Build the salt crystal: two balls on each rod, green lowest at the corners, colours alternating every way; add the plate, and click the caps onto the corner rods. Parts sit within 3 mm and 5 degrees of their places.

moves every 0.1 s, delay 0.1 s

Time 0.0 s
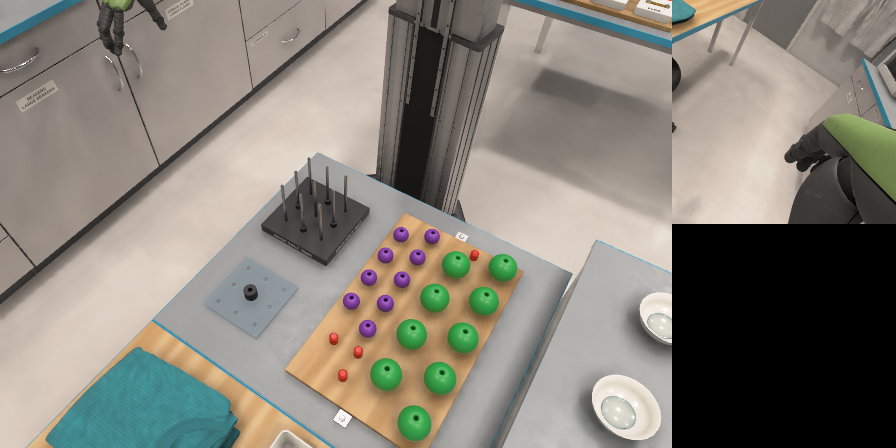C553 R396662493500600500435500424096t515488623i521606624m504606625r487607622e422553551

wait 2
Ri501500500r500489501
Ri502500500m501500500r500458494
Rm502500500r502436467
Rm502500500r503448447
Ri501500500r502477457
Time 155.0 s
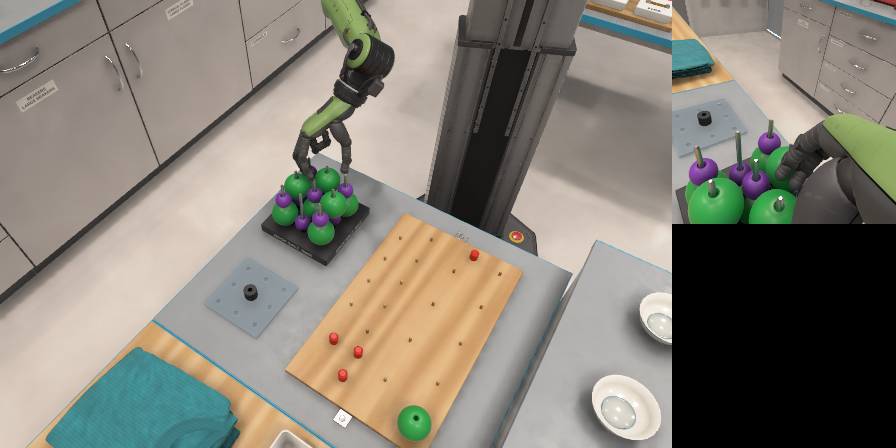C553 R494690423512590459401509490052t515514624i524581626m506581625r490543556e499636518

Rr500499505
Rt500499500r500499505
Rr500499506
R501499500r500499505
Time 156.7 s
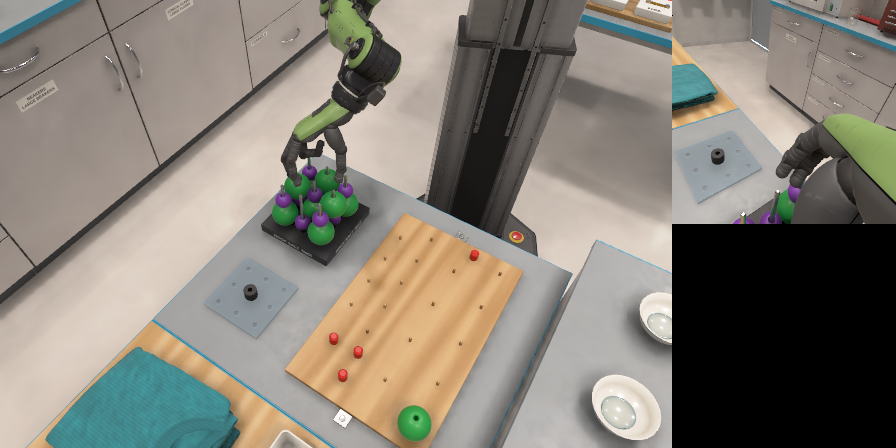C553 R490678404504592461400503496058t515510624i524583625m506583625r490540566e505650497

R498499445502485502500
R501499445501485502500
R504498445501484502500
R507497446501484503500
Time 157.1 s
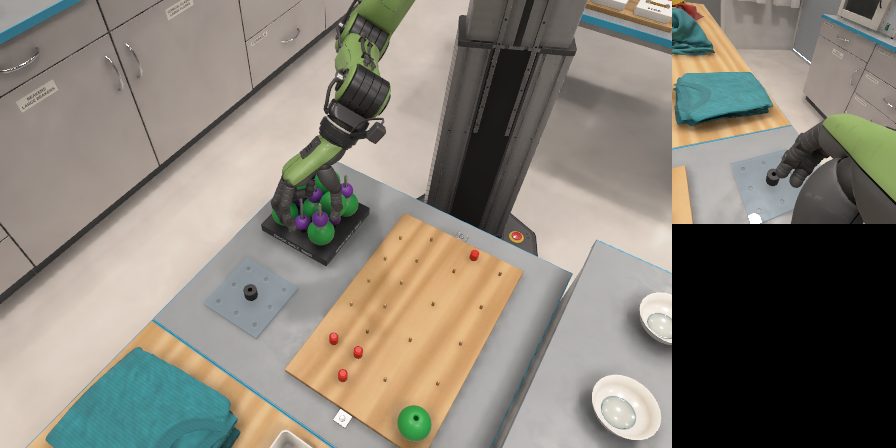C553 R489678384509593465402501478058t515510624i524583625m506583625r490540566e513655475

R511496446500483503500
R514495446499483504500
R517494448499483504500
R520493449499483505500
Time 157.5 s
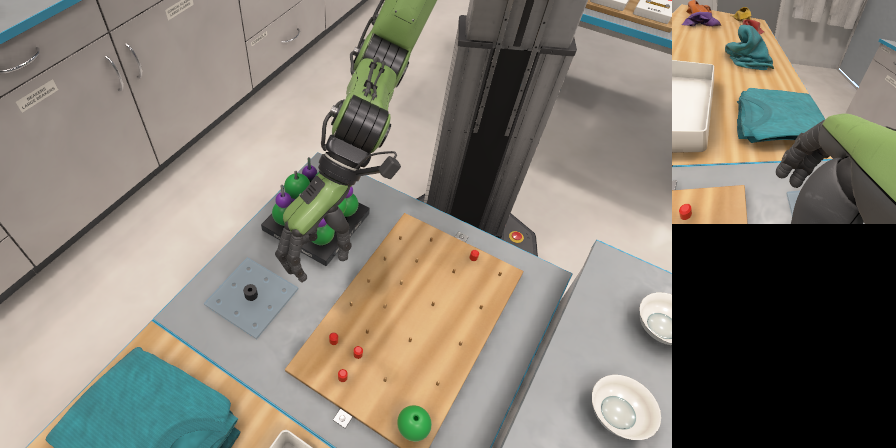C553 R493677358514594470412498453058t515510624i524583625m506583625r490540566e520654455

R523492451498482506500
R525492452498482506500
R528493454497483506500
R530493455497483507500
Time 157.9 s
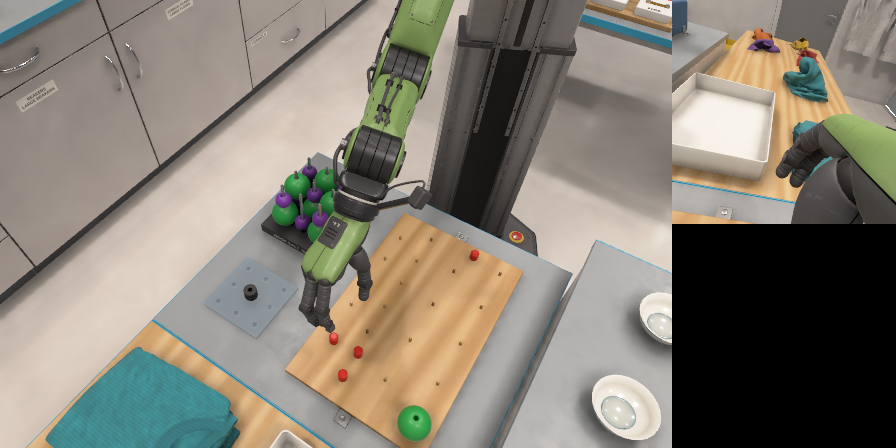C553 R503673336515595473428491431058t515510624i524584625m506583625r490540566e528647437

R532495458497482508500
R534498460496483509500
R535508466496484508500
R535520472496485508500
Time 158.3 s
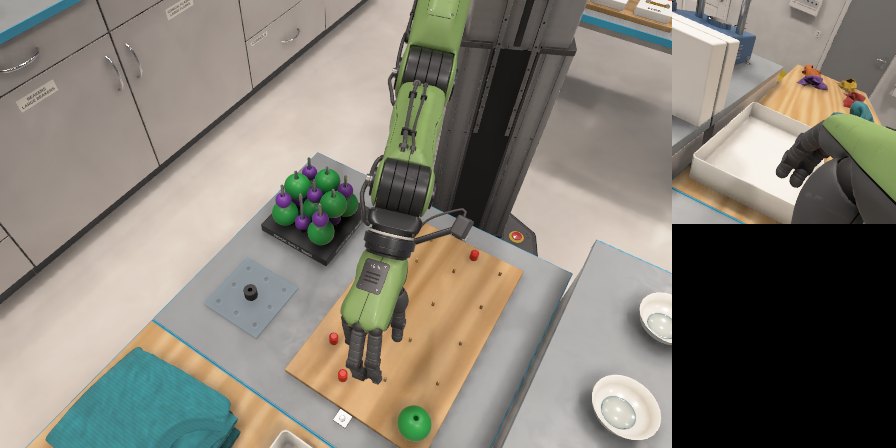C553 R516671318511595472449482416058t515510624i524584625m506583625r490540566e536639424

R527527482497489506500
R516528494498494504500
R506522501
hold
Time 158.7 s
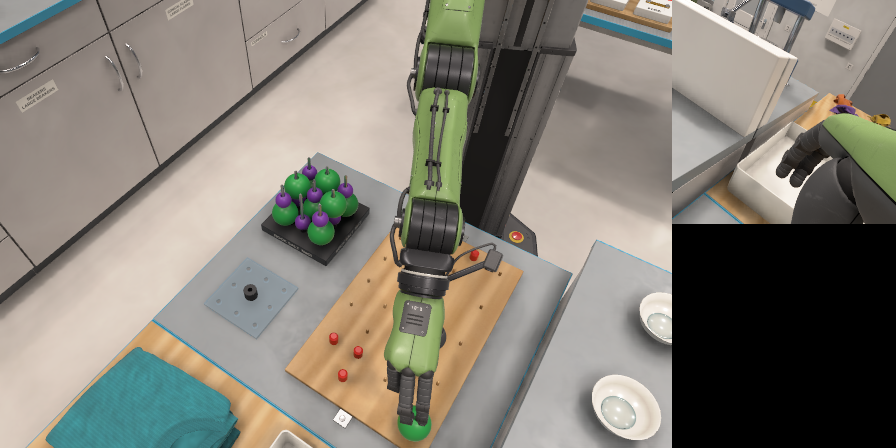C553 R527680309507595470466474410058t515510624i524584625m506583625r490540566e542633418

hold
hold
hold
R500501500500500500500
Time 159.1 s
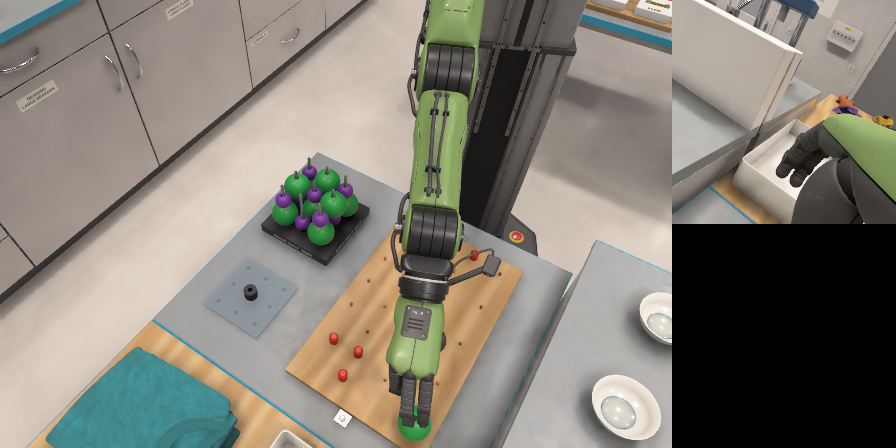C553 R528683310507595470466474410058t515510624i524584625m506583625r490540566e542634419

hold
R500505500e500505500
R500512500e500514500
R500521500e500521500
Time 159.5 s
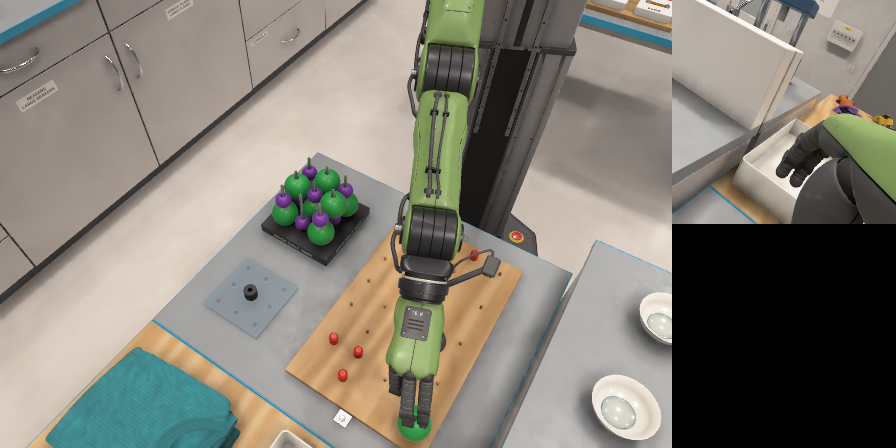C553 R528684310507595470466474410058t515510624i524584625m506583625r490540566e542634419

R500526500e500522500
R500527500e500520499
R500523500e500520499
R500520500e500521500
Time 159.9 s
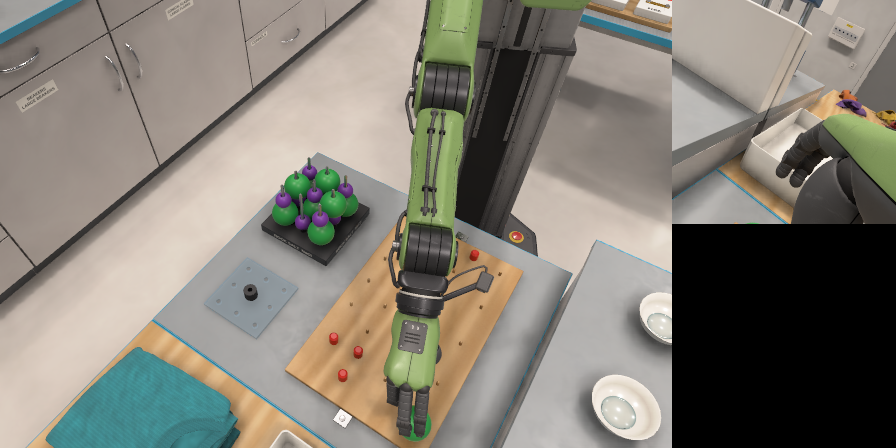C553 R528693310507595470466474410058t515510624i524584625m506583625r490540566e542643418

R500515500e500523501
R500508500e500516501
hold
hold
